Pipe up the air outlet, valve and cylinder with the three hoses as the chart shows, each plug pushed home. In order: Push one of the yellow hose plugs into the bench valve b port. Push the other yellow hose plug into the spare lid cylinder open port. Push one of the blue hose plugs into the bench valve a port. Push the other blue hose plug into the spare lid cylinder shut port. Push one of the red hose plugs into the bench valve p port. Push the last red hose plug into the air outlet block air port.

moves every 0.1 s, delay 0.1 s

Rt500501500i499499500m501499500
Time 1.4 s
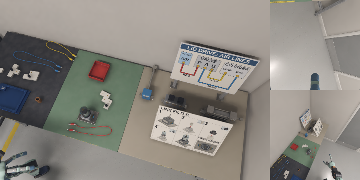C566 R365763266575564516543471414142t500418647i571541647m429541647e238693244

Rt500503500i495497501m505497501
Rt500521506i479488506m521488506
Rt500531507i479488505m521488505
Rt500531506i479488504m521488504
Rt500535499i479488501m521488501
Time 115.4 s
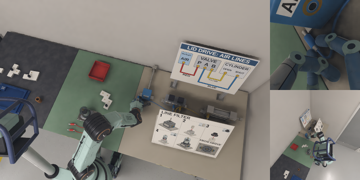C566 R501847383511565575491576436022t500528602i515502645m487502645e452735310

Ri492512503m510510501
Ri478499489m522499488
hold
Rm518501489
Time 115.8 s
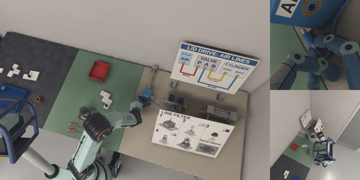C566 R501847382511565575491576435014t500528602i510499643m494500642e452735310

Ri486503493m513502493
Rt500500498i485503492m515501491
Ri484502491m516501489
Rm517500488
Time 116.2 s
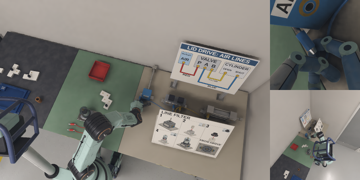C566 R501848383511566575491575435010t500528601i507497641m498499639e453735310

hold
Rt500500501m518500488
Rm518500487
Rt500500502
Rt500500501m519500486
Ri502513506m496507506
Ri507513506m487511507
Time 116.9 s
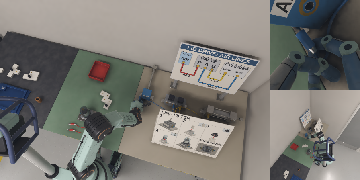C566 R501848383511566574491575435010t500528602i508497640m499499638e453735310

Rt500500498i509516507m486511507
Ri511520507m487511505
Ri511525507m486512506
Ri511525507m485514507
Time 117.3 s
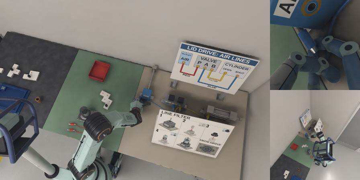C566 R501847383511565575491576435014t500528601i509500642m493501641e453735310

Rt500500501i511525507m484515508
Ri511525506m484516507
hold
hold
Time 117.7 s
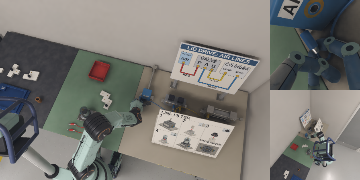C566 R501847383511565575491576436017t500528601i509503643m488504642e453735310

hold
hold
R499506499
R499503499
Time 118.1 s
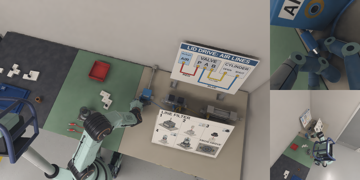C566 R501847383511565575491576436018t500528602i509504643m488504642e452735310

R499501499
R500500498
R500502498
Ri507497503m505496498
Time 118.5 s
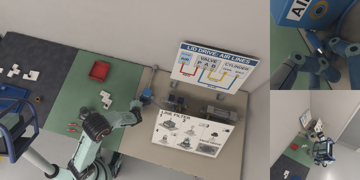C566 R501845383511565575491576435029t500528601i512512645m480511646e451734309

Rt500500501i510493504m509492496
Ri511491503m511490494
R500501500i509496503m505495497
Ri503502502m498502501
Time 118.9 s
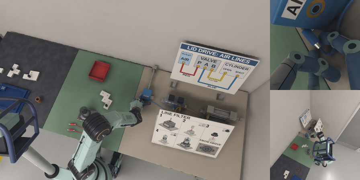C566 R501846383511566575491575435025t500528602i521503648m488502642e452734309

Ri496505500m495505503
Ri491508497
Ri487511496
R500501500i488511495
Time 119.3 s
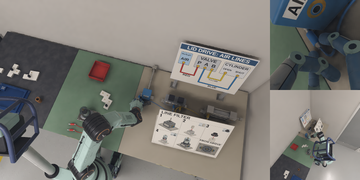C566 R501846383511566575491575435025t500528602i515507646m484506644e451734309

Rt500500499i490512495
Ri494511498
Rt500500501i501509503m499501500
Rt500500501i506505505
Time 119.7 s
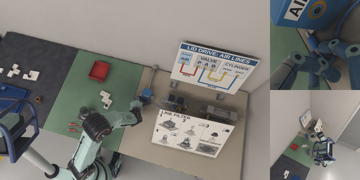C566 R501845383511566575491575435024t500528602i508511642m484507644e451734309

Ri509500505
R499503498i513497506
R499503497i516496505
R500502498i516498505
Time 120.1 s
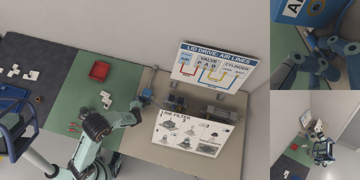C566 R500846382511566575491575435027t500528603i517505647m483507644e451734309

Ri512504504m500501501
Rt500500499i503510502m501502501
Ri493515500m501502502
Ri486509498m510498500
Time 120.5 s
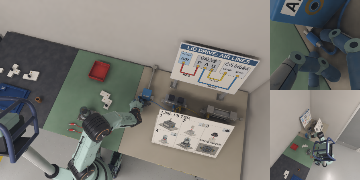C566 R500846382511566575491575435031t500528602i523505648m483507645e451734309

Rt500500501i476498491m519493490
Ri476500490
Ri477500488
Ri477501488
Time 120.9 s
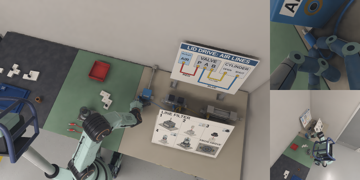C566 R501846382511566575491575435017t500529603i511505645m492501641e451734309

Ri477501488
Rt500500498i478500487
hold
Ri480499488m513501494
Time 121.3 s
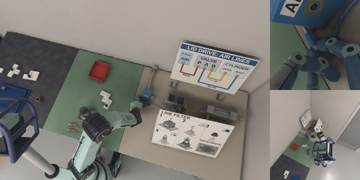C566 R501846382511566575491575435017t500528601i507507643m490499641e451734309

hold
hold
R498494499
R496485498500499500500
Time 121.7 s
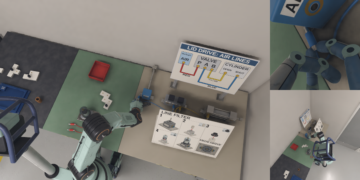C566 R500846382511566574491575435017t500528601i506508643m490499640e451734309

R492473497501497499500
R489463497501496498500t500500502i487495491
R489455497502495497500i486496490
R492451497503494497500t500500499i485497489
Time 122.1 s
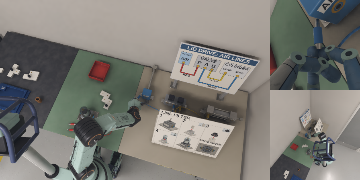C566 R496832381509565576496576435014t500528602i496511639m497498637e444728303

R500450497504494496500i486496489m508501496
R507451497504496496500m510499494
R507470498502498498500
R502490500t500500501
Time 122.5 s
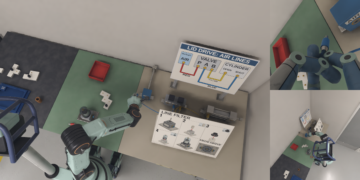C566 R497811379507560580505580440019t500528600i488514634m503495632e433723293

hold
Rt500500502
hold
R500500500
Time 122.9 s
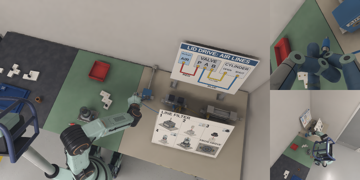C566 R497810380507560580505579440023t500529602i486514633m507493629e432723293

hold
Rt500500498
hold
hold
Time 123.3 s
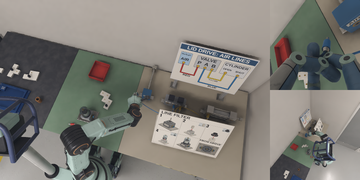C566 R497810380507560580505580440023t500529601i486514633m507493629e432723293

hold
Rt500500501i501493500m499504505
Ri524498513m486511512
Rt500500502m485511513
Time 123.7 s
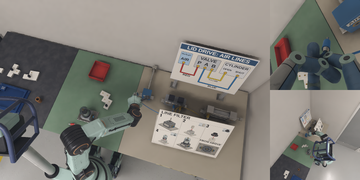C566 R497810380507560580505580440019t500529601i492513638m505495633e432723293

Rt500500501i522496509m484511512
Ri512496503m487509509
Rm491506505
Rt500500498
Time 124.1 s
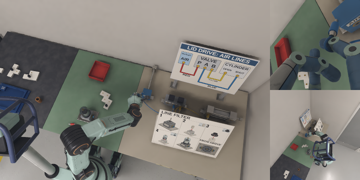C566 R497810380507560580505580440023t500529602i513509646m488506645e432723293

Rt500499498
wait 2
Rt500500501
hold
R499501500t500501502
R495505498499502501500
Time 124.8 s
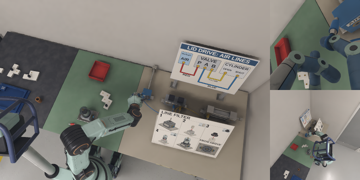C566 R497810380507560580505580440026t500528601i515509647m485509647e432723293

R490509497499503502500
R485514496499505502500
R481520495498506502500
R480523495498506503500
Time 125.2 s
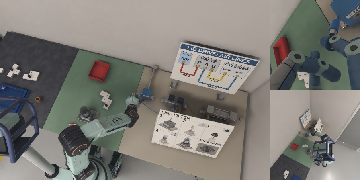C566 R492815378510562578499579438027t500529603i515509647m485509647e429722291

R481525495498506503500
R483527496498506503500
R484530497498506503500
R487530499498504502500
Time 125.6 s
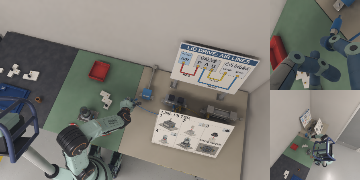C566 R485825376514564576490577437027t500529603i515509647m485509647e429722292

R491530500
R495526501
R498521501500501500500
R499515502
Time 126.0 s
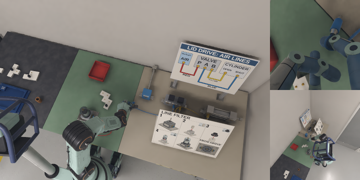C566 R481838376515566574487575436027t500529603i515509647m485509647e435725298

R500510502
hold
hold
R500500500
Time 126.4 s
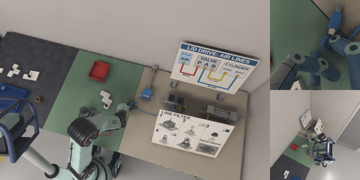C566 R481843377516566574486575436027t500529603i515509647m485509647e438727302

hold
R500500500499499500500
R501500498497497501500
R503500496494496503500
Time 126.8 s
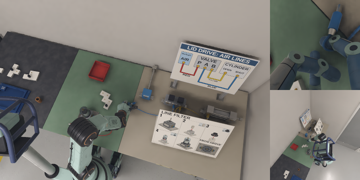C566 R481843377515566573487575435027t500529603i515509647m485509647e438727302

R504499494490494504500
R505497493487493505500
R506496491486492505500
R507495491485491505500
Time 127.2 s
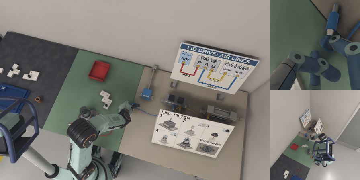C566 R482842374504578563489563423027t500529603i515509647m485509647e438726300

R507494491484491506500
R507494490485492505500
R506495490491496503500
R504495491496499501500
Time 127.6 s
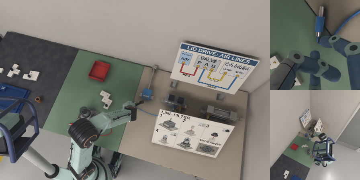C566 R484840370492588547495546412027t500529603i515509647m485509647e439727301

R502495494
R501497497
hold
R500500499
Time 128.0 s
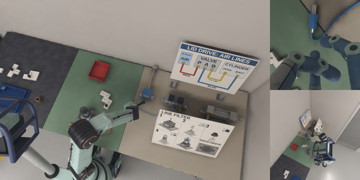C566 R486838367491590544495543410027t500529603i515509647m485509647e439726300

hold
R500500500
R500499501501500500500
R499495503503503501500
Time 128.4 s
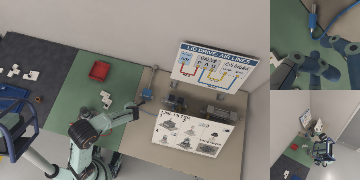C566 R486838367491590544495543410027t500529603i515509647m485509647e439726300

R498492505505507502500
R497493507508512504500
R495496506510516506500
R494497503510518506500
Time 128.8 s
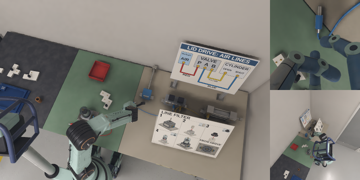C566 R485836369493586551484550415027t500529603i515509647m485509647e437725298

R493497500510519506500
R492495498510519506500
R492494498508520505500
R491495501504521502500
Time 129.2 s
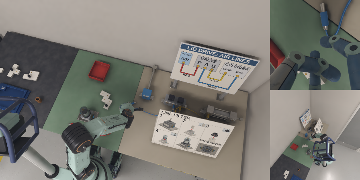C566 R482833370503575566454559434027t500529603i515509647m485509647e431723293

R490497504500521499500
R492498505496520497500
R494499505493518496500
R495499504492516496500
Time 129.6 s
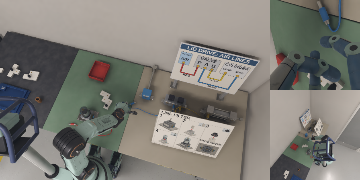C566 R479832371525576560437559450027t500529603i515509647m485509647e425721288

R494499502492516495500
R494498500492516494500
R494497498492515493500
R494497497493514493500
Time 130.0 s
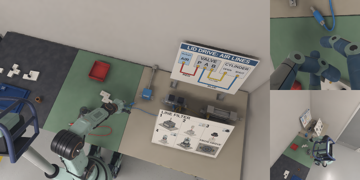C566 R477832371543580542430559460027t500529603i515509647m485509647e425721288

R495498496494512493500
R497501497496509495500
R499503499498505497500
R500502500499502498500
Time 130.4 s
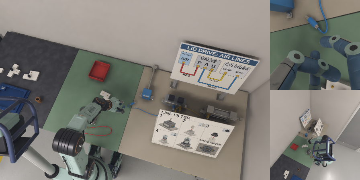C566 R475831369555578529429562466027t500529603i515509647m485509647e425722291

hold
hold
R508502503
R516504506
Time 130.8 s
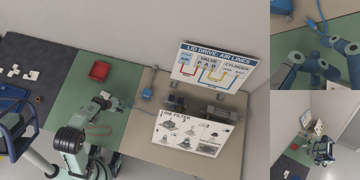C566 R475832369557578527430563467027t500529603i515509647m485509647e425722292

R521508509
R522512509
R517518508
R511522505500500500500
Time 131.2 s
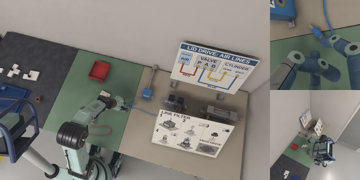C566 R484835372557578527430563467027t500529603i515509647m485509647e428724299

R506521502
R502517500
R500513500
R500508500
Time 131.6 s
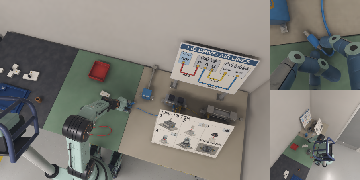C566 R487844374557578527430563467027t500529603i515509647m485509647e432727307

R500504500
Ri500503501m500503501
Ri499505502m500505502
Ri499507502m500507502
Ri490500500m510500501
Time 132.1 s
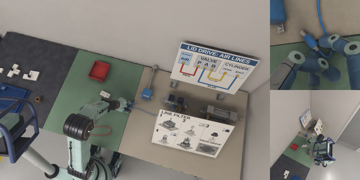C566 R487846374557578527430563467025t500529603i515507646m485507646e432728308

Ri481493489m519493489
hold
Ri486496491m513497491
Ri487500494m512501494
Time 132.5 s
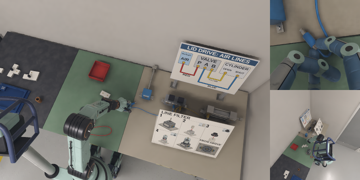C566 R487846374557578527430563467017t500529603i510503644m490503644e432728308

Ri487500494
hold
hold
hold
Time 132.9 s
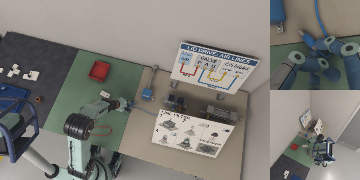C566 R487846374557578527430563467017t500529603i509503644m490504644e432728308

hold
Rt500499498i489496495m511495496
Ri482492488m518492488
Ri482493488
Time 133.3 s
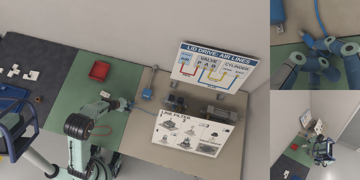C566 R487846374557578527430563467017t500528601i509502644m489503645e432728308

Ri482496488m518495488
Rt500500501i483499490m517498490
hold
Rt500501502
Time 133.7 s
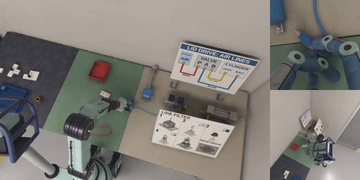C566 R487846374557578527430563467016t500528601i509498642m490500643e432728308

hold
hold
hold
hold
R499489501501499500500
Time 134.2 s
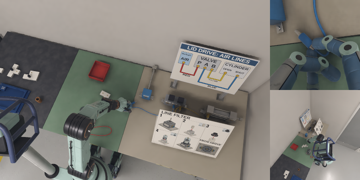C566 R487846374557578527430563467016t500529603i509498642m490500643e432728308

R498477502501497500500
R498466505503491501500
R499460510506485501500
R503457511509482500500
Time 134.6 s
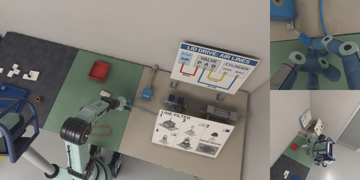C566 R486835376553577535433564462016t500529603i509498642m490500643e428723297

R507458510510481499500
R513459508510482498500
R518460505511484498500
R523459502510486497500
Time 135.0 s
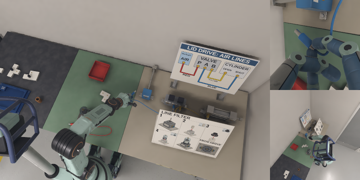C566 R489819380543570557444570456016t500529603i509498642m490500643e425721288

R527458499510488495500
R529458496509491495500
R532457495508492494500
R534459494507494493500
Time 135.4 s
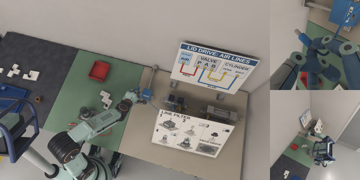C566 R502798380534557575459581458016t500529603i509498642m490500643e422720285

R535459493506495493500
R534459493504496492500
R534459492503497491500
R535459493502498491500
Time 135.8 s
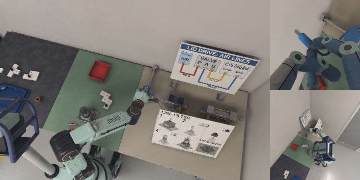C566 R515781377534548581470587461016t500529603i509498642m490500643e423721286

R535459494501498491500
R533458495499498490500
R531458496498499489500
R530455498497500487500
